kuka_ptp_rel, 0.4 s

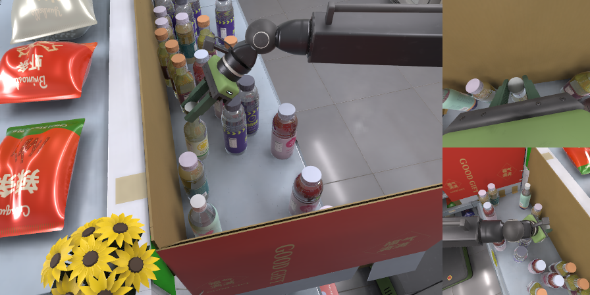R joints -70 273 24 -47 147, 308 937 204, -5 75 -67, 100 6 0, 34. Torso joints 875. Camera -248 910 809, 57 -4 -82, -19 -98 -9

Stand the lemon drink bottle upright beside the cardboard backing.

PTP_REL {A1 -0.71, A2 14.8, A3 -1.83, A4 -1.72, A5 1.74}
GRIP(24.5)
